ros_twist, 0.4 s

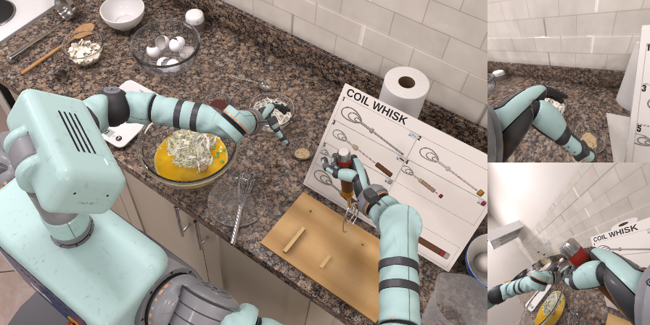R 445 -203 301, -30 94 -17, 95 30 0, 0, tips 17 50 94, 19 32 59, 5 31 55. L 607 -13 131, 39 -56 -73, -81 -58 1, 81, tips 13 15 101, 18 -93 102, 3 -94 103. Base. Camera -139 -480 1197, 45 37 -81, 61 -79 -2

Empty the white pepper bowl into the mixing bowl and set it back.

right_twist: {linear: {x: 0.000, y: -0.001, z: 0.000}, angular: {x: 0.00, y: 0.00, z: 0.00}}
right_gripper: {position: 0.000}
right_thumb: {thumb_x: 0.000, thumb_y: 0.000, thumb_z: 0.000}
right_index: {index_x: 0.000, index_y: 0.000, index_z: 0.000}
right_middle: {middle_x: 0.000, middle_y: 0.000, middle_z: 0.000}
left_twist: {linear: {x: 0.047, y: -0.066, z: -0.119}, angular: {x: 0.03, y: 0.02, z: 0.07}}
left_gripper: {position: 0.081}
left_thumb: {thumb_x: 0.000, thumb_y: 0.000, thumb_z: 0.000}
left_index: {index_x: 0.000, index_y: 0.000, index_z: 0.000}
left_middle: {middle_x: 0.000, middle_y: 0.000, middle_z: 0.000}
cmd_vel: {linear: {x: 0.000, y: 0.000}, angular: {z: 0.000}}
